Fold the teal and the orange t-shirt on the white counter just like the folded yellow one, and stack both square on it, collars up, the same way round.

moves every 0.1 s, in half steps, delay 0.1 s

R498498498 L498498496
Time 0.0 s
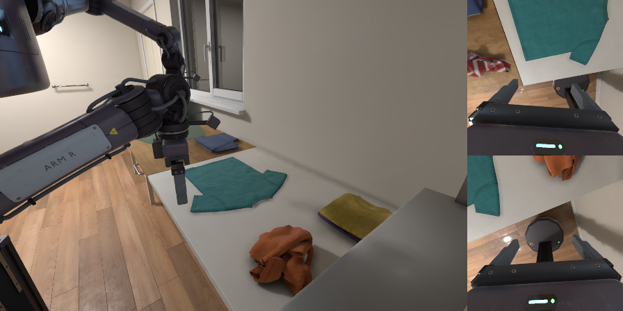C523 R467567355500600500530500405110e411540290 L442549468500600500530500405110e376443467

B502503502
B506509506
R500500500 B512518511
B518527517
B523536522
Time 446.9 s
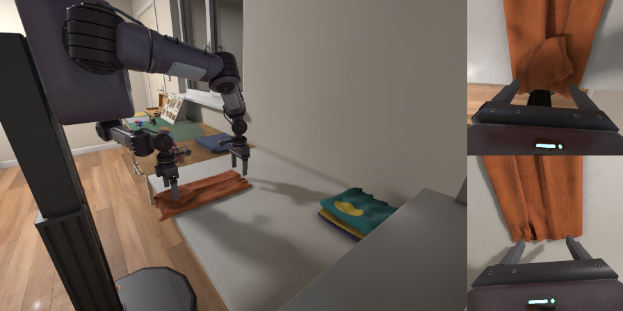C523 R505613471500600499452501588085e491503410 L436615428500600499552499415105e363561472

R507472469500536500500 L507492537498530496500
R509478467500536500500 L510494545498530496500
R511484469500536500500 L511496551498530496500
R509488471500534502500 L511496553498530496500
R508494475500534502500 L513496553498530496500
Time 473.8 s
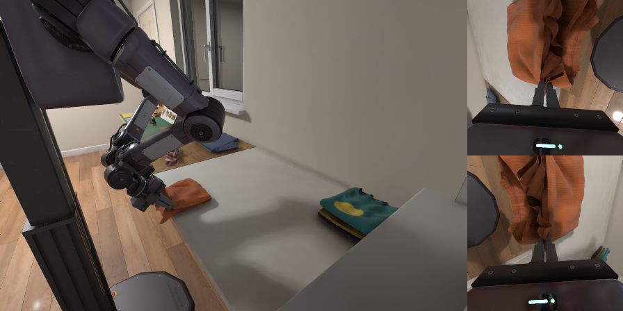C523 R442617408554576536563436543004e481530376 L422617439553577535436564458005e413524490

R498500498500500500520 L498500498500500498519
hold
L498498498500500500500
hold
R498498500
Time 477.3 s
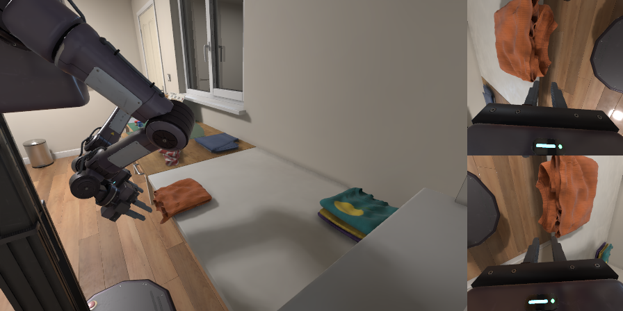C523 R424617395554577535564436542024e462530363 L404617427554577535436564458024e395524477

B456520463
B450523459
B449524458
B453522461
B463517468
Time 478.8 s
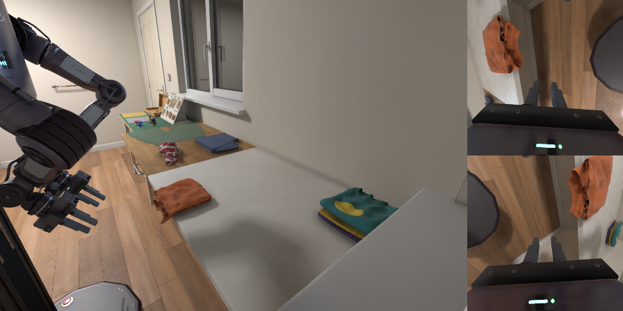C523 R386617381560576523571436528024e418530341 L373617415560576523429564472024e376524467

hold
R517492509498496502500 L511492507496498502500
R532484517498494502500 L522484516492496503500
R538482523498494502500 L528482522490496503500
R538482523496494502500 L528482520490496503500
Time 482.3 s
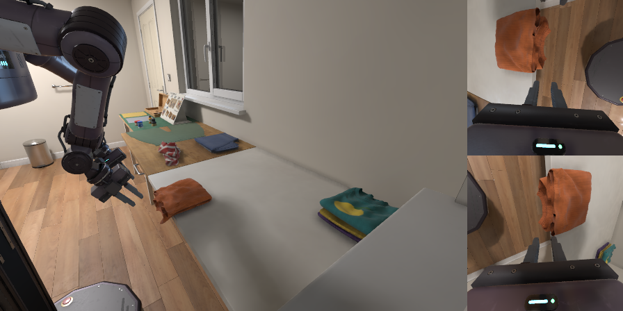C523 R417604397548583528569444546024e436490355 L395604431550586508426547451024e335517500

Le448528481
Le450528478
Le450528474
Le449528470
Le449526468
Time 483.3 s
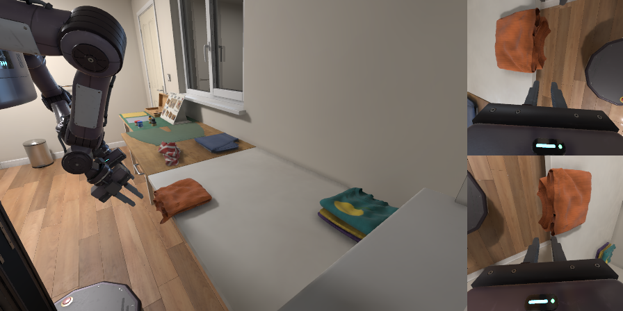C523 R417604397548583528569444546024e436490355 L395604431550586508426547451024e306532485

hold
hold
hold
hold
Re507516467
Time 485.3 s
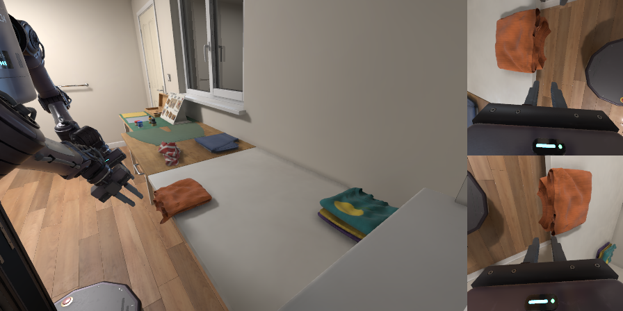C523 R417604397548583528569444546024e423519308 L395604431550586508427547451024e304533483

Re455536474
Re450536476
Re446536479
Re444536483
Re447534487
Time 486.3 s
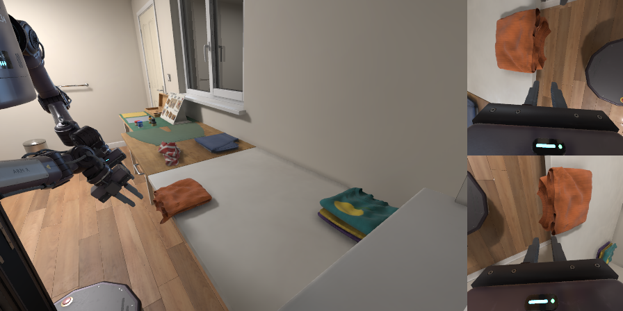C523 R418604397548583528569444546024e403533299 L395604431550586508427547451024e304533483

R498502500 L498504498
R498514500e496518500 L498516498e498518496
R498532498e496536498 L498530498e498536498
R498544498e498546500 L498544500e500544498
R500550500e498544502 L498550500e502544498
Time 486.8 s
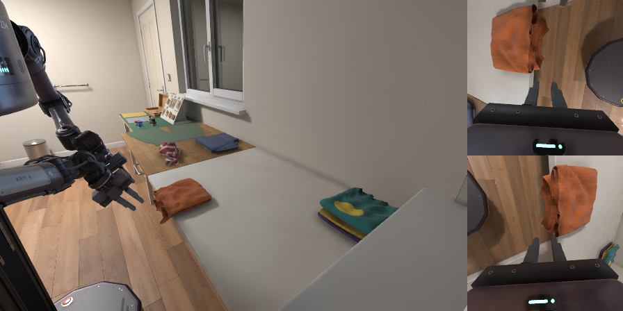C523 R417609397548583528569444546024e402536299 L395609431550586508427547451024e304537482

R498548500e498542502 L498548498e502542498
R498542498e498542500 L498542498e502542498
R498538498e498542500 L498538500e500542498
R498534498e500540498 L498534500e500540500
R498522500e504536498 L498524498e500536504
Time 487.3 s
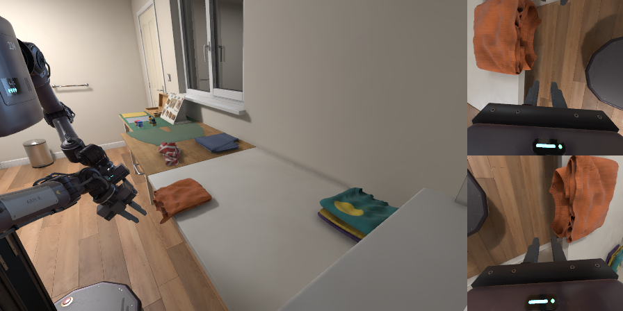C523 R417622397548583528569444546024e402548299 L395622431550586508427547451024e304548482

Re502518498
hold
R498500498
hold
hold
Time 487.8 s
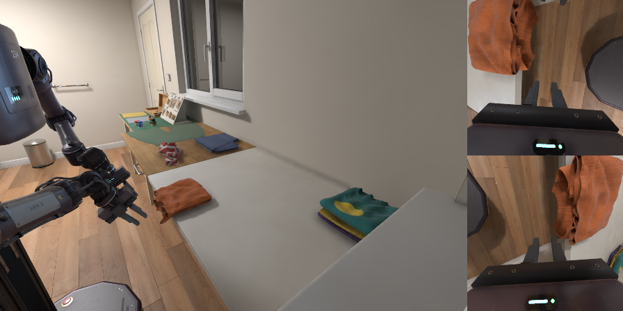C523 R417624397548583528569444546024e403553299 L395624431550586508427547451024e304553482

R498500504501504490540 L500500500503502490540
R497500508502510480540 L500502502508506479540
R497500508502512476540 L500502504510506475540
R499500506502512476540 L500500504508506475540
R501500506502510482540e494524569 L500500500506506481540
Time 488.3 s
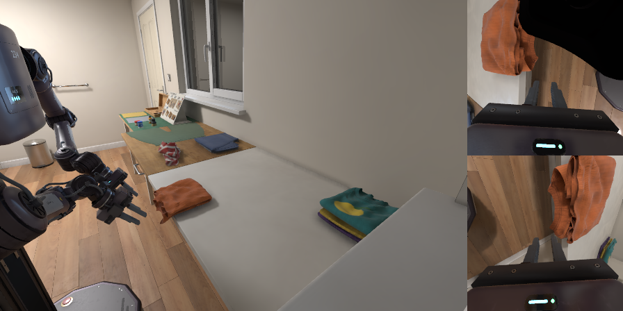C523 R417624399561575525564434540030e409554311 L396624431562578510433560456029e304552483

R498500502501506488540e469530533 L500500500505504488540
R489498511503504492540e436542504 L500498498505502490540
R490494519505504491540e387554476 L500498498503502490540
R502500496501506488540e358550460 L500500498503502490540
R508504481498510482528e384534480 L500500500507504483535
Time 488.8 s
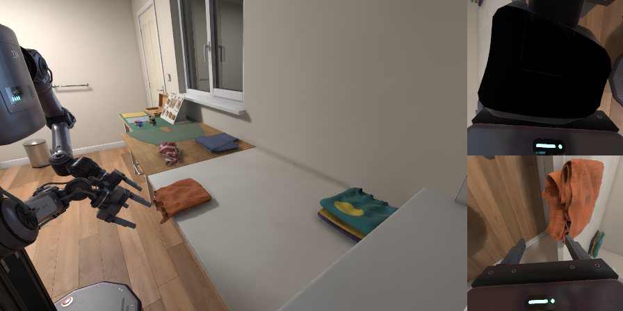C523 R416624402570567524558427535089e396564318 L396624432572569510439569461082e303553482

R505502490500512476500e417524513 L502500498508506477500
R504500500502512476500e424518529 L504500500508506477500
R502500502502512476500e422514529 L504500500508506477500
R500500500504512476500e424510531 L502500498510506475500
R500500498504512476500e435506532 L500500498512506475500
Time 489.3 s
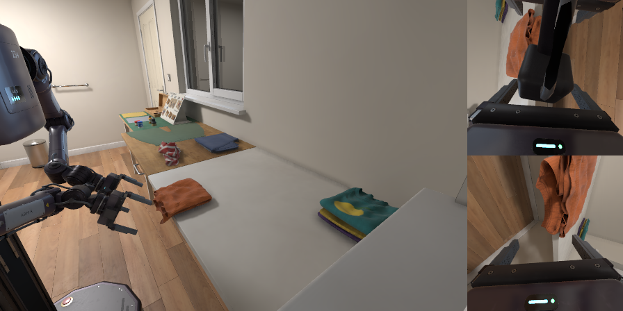C523 R418624401585551515545416529110e370570320 L397625432585552511453583469110e302554480

R502500498508508477500e452502524 L502500500514504477500
R504500500512502477500e465498517 L508502501514500477500
R506502501514500479500e473498516 L510502501514500479500
R508502503516500478500e476500520 L510500501514500479500
R510500505516500478500e476500526 L512500503516500476500
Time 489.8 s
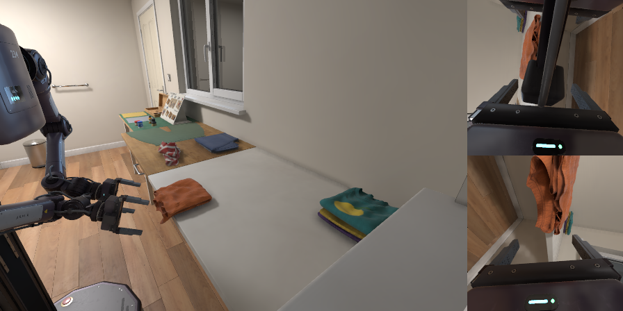C523 R419625401594530514527406519110e358571327 L399625432594531514472594482110e303559473

R512500505516500478500e479498534 L512500503516500476500
R514500505516500478500e482496544 L514500503514500479500
R512502505514500479500e486496545 L514500501514500481500e504520455
Re493498531 L508500499509500487500e495512468
R502500500502500496500
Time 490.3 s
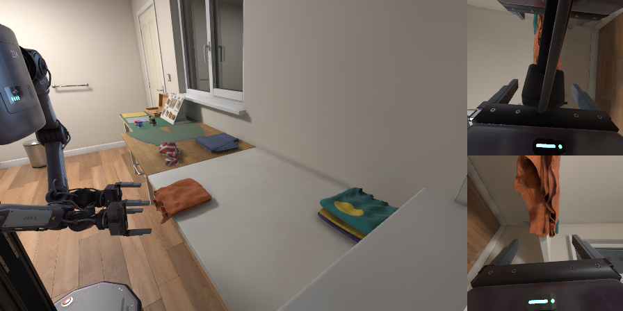C523 R423626403598508517507400505110e352570337 L403625433598509516492600495110e306564463

R500498498
hold
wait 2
R500500496
hold
hold
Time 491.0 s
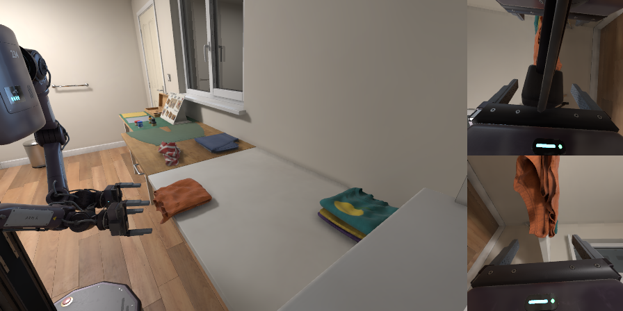C523 R423625403598507517507400505110e352570338 L403625433598508516493600495110e306565461

hold
R516498501e500500500 L516498501
R533498505e502500500 L534498503
R541498506e502500504 L541498504
R541498504e504500504 L541498504502500500500
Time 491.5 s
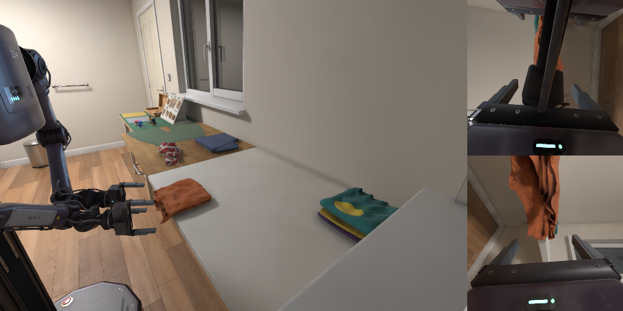C523 R428625403598508517507400505110e353570338 L407625434598508516493600495110e308565461

R539496505502500500500 L539498505
R537498507 L539498505
R537498505 L537498505
R535498505500500502500 L537496505
R522498502 L522498502
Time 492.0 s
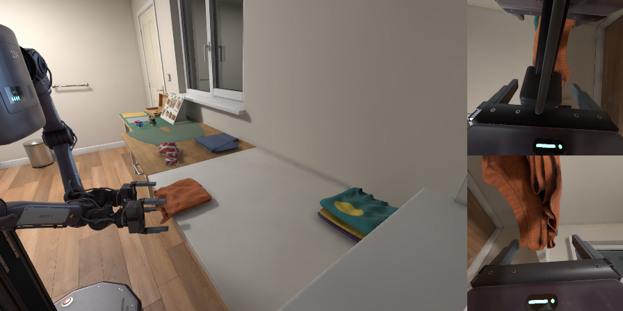C523 R439625405598507517507400505110e356571340 L419625436598508517493600496110e314567461

hold
hold
hold
hold
hold
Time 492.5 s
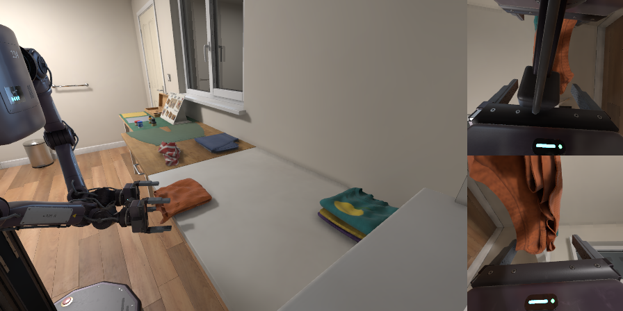C523 R441625405598508517507400505110e358571340 L420625436598508516493600496110e315567461

hold
R500498498500500500497 L500498498500500500497
L498498498500500500496
hold
R498500498500500500496
L500498498500500500497
R498498498502500500497
L500498498500500500497
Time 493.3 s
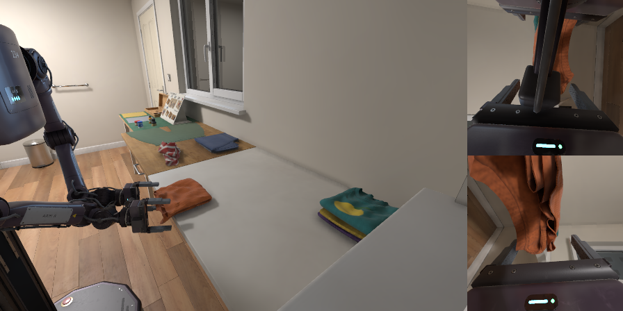C523 R441625405598508517508400505106e358571340 L420625436598508516492600495103e315567461

R500498498500500498497
L498500498500500500497
R500500500500500500497
L498498498500500500497
R498498498500500500497
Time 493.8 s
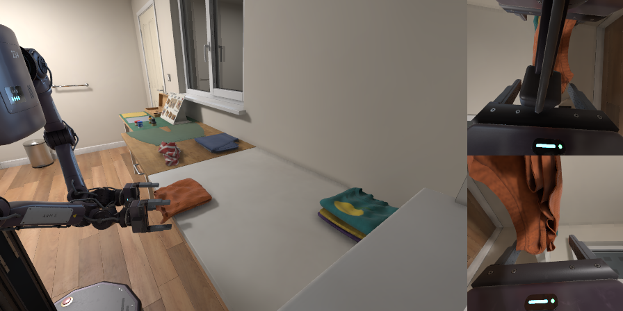C523 R441625405598508517507400505097e358571340 L420625436598508516492600495097e315567461

L500498500500500500497
R498498498500500500497
R500500498 L500498498502500498497
R500500498500500500497
L498500498500500500497
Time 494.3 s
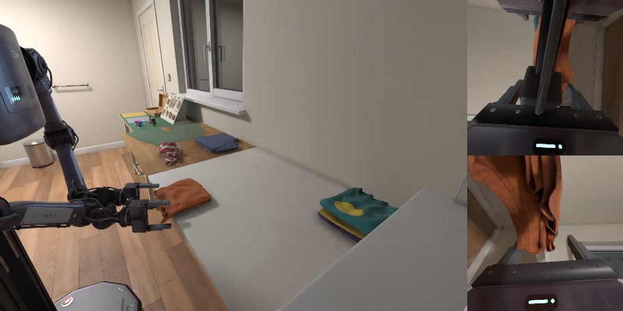C523 R440625405598508517507400505091e358571340 L420625436598508516493600496088e315567461

R498498498500500500497
L498498498500500500497
R500498498500500500497 L500498498
L500500498500500500497
R500498498502500500497
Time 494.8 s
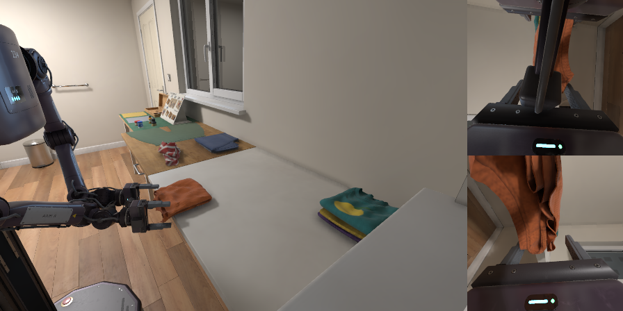C523 R440625405598508517507400505082e358571340 L420625436598508516493600496082e315567461

L500498498500500500497
R498500498500500500497
L498498498500500500497
R498498498500500500497
R500498498 L498500498500500500497
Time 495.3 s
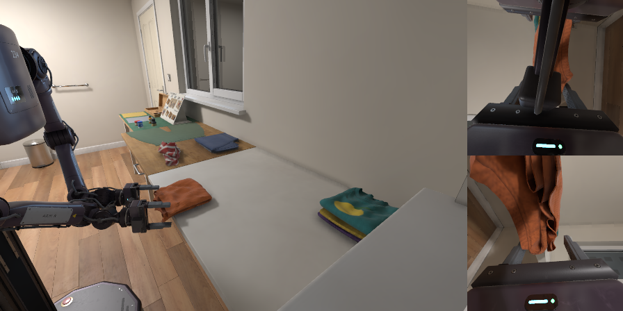C523 R440625405598508517507400505076e358571340 L420625436598508516493600495073e315567461

R500500498500500500497
L500498498500500500497
R498498500500500500497
L500498500502500500497
R500498498500500500497
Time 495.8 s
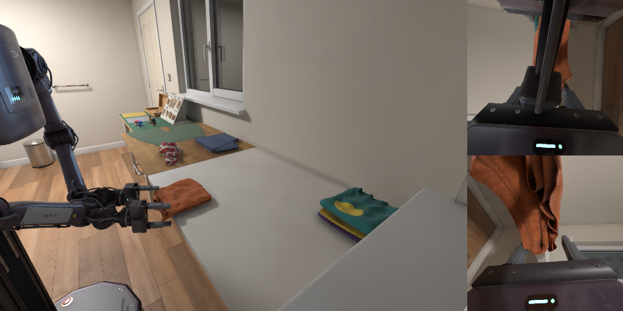C523 R441625405598508517507400505067e358571340 L420625436598508516493600495067e315567461

L498498498500500500497
R500500498500500500497
L498500498500500500497
R498498498502500500497
L500498498500500500497
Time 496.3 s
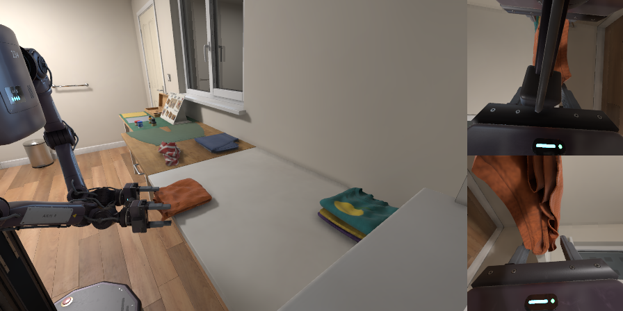C523 R441625405598508517508400505061e358571340 L420625436598508516493600496058e315567461

R498498498500500500497 L500498498
L500498498500500500497
R500500498500500498497
L498500498500500500497
R500498498500500500497
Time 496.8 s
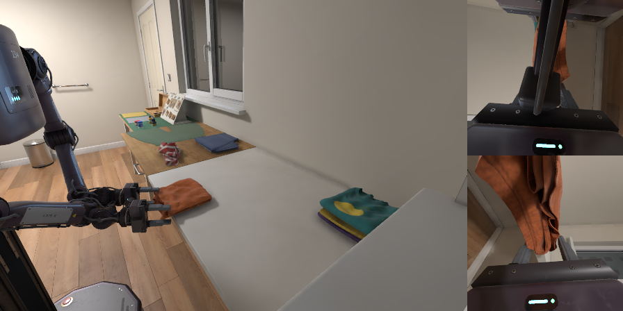C523 R440625405598508517507400505052e358571340 L420625436598508516492600495052e315567461

L500498498500500500497
R498500498500500500497 L500498498
L500498500502500498497
R500498500500500500497
L498498498500500500497
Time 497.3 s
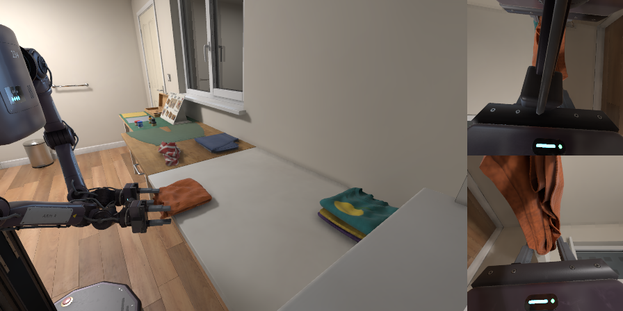C523 R440625405598508517507400505046e358571340 L420625436598508516493600496043e315567461

R500498498500500500497
L498500498500500500497
R498498498500500500497
L500498498500500500497
R498500498502500500497
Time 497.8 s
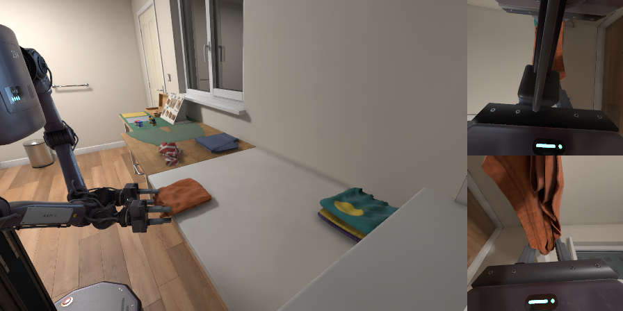C523 R441625406598508517507400505037e358571340 L420625436598508516493600496037e315567461

L500498498500500500497
R500498498500500500497
L498498498500500500497
R498498498500500500497
L498498498500500500497
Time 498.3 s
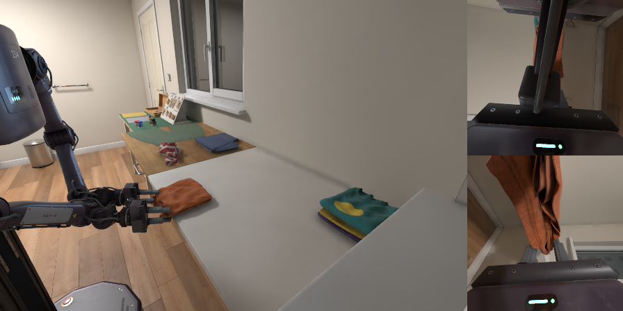C523 R441625405598508517507400505031e358571340 L420625436598508516493600495028e315567461

R498498498500500500497
L498498498500500500497
R498498498500500500497
L498498498500500500497
R500498498500500500497
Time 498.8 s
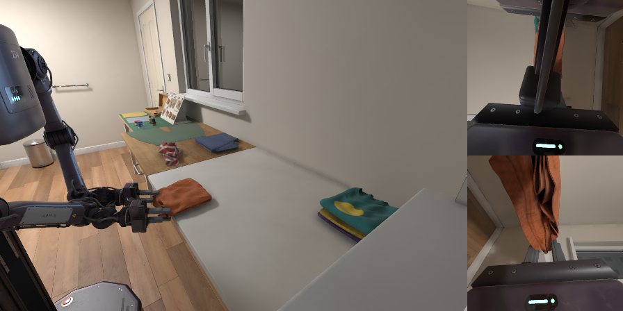C523 R440625406598508517507400505022e357571340 L420625436598508516493600495022e315567461

L498498498500500500497
R498498498500500498497
L500500498500500500497
R498498498500500500497
L500498498500500500497
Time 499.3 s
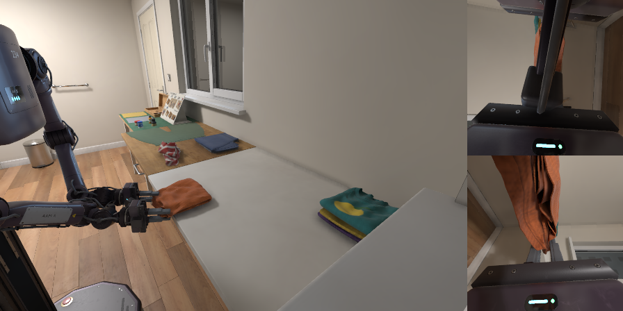C523 R440625405598507517507400505016e357571340 L420625436598508516492600495014e315567461

R498500498500500500497 L498496498
L498498498500500500497
R500498498502500500497
L498498498
R498498498500500500500
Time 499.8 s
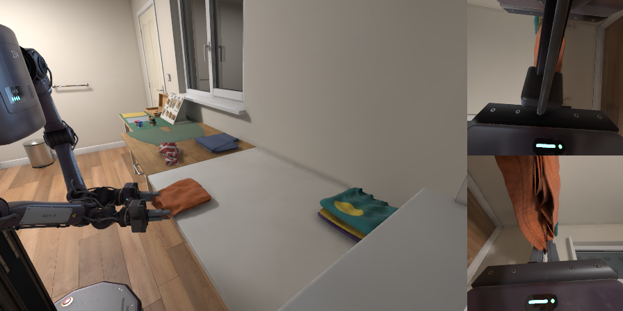C523 R440624405598508517507400505007e357571340 L420625436598508516492600495009e315567461

hold
hold
R502482498498500502497 L500482500500500502497
R502464500498500504500 L502464500498500502505
R502458500498500504500 L502456502498500502500
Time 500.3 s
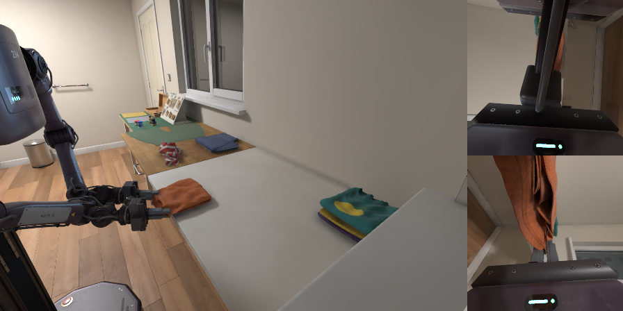C523 R440622405598509517508400506005e357571338 L420622436598509516491599495009e314566463

R504460500496500504500 L504458502498500504500
R506460503496500504500 L506460501496500504500
R506460503497500506505 L506460503496500504500
R508460503497500506500 L509460505494500505500
R509460505495500507500 L510460505495500507500e503484530
